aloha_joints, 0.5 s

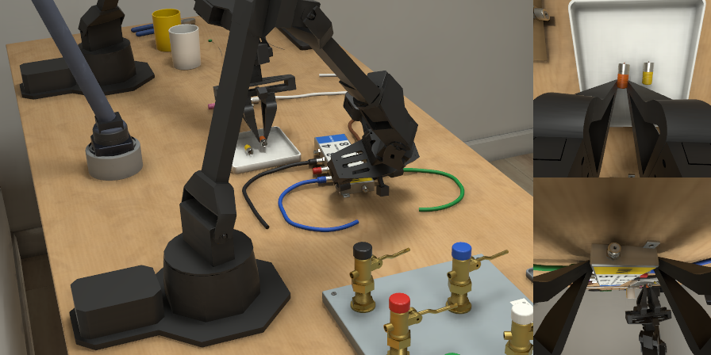R joints 14 18 123 62 53 -128, 372 -247 17, -8 71 -70, -99 -11 0, 66. L joints 65 36 76 6 56 147, 274 -31 28, 0 -23 -97, -100 8 -2, 10. Camera -152 -1491 731, 25 85 -46, 95 -31 -5
[1.132, 0.621, 1.328, 0.112, 0.984, 2.563, 0.16, 0.236, 0.316, 2.149, 1.086, 0.922, -2.242, 1.00]

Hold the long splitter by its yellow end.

[1.142, 0.604, 1.255, 0.075, 1.042, 1.856, 0.09, 0.236, 0.316, 2.149, 1.085, 0.922, -2.242, 1.00]
